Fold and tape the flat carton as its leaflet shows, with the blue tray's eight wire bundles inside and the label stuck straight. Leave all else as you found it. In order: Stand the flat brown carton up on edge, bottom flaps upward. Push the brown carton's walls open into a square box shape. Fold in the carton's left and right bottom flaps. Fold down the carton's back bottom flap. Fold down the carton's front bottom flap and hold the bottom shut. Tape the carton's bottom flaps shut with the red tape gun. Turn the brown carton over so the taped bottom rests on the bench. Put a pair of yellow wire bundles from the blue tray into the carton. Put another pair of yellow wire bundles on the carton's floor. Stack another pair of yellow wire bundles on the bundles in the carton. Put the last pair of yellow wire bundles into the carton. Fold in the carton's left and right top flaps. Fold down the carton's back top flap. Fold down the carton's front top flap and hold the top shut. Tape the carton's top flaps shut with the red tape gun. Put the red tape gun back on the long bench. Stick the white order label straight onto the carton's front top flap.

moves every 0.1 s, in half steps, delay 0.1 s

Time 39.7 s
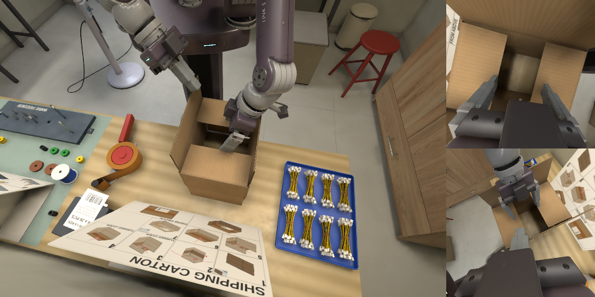C562 R478593338557578473458500409000e428505404 L500626326463593505514500599094e517528377

R462528445501470502500
R510536451499480498500
R535528468
R540516486
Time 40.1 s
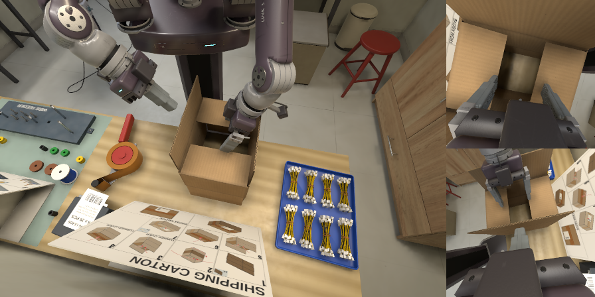C562 R468599326560579489481501402000e425513388 L500626326463593505514500599094e517528377

R542508494498500501500
R543508495498500505500
R545514494499500507500
R545522494501500506500
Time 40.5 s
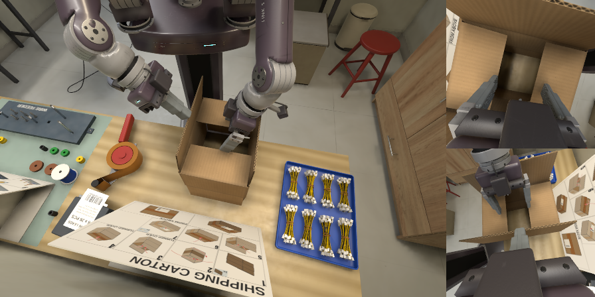C562 R476601324559580489481500402000e430516385 L500626326463593505514500599094e517528377

R538530495502498508500
R528538497502498508500
R518548500502500508500
R508556502503500510500
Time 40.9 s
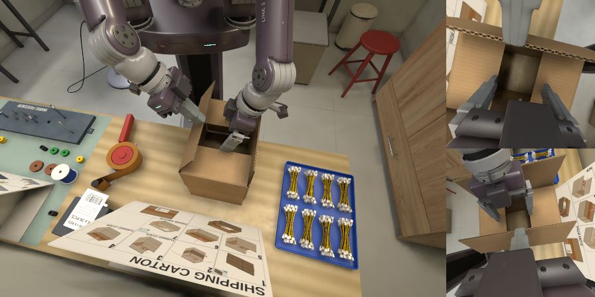C562 R485604322555583490482500402000e435519382 L500626326463593505514500599094e517528377

R502554504503500510500
R502544504502500508500 L502496499
R505534504 L511466494501504502500
R505524504 L522432486502508504500
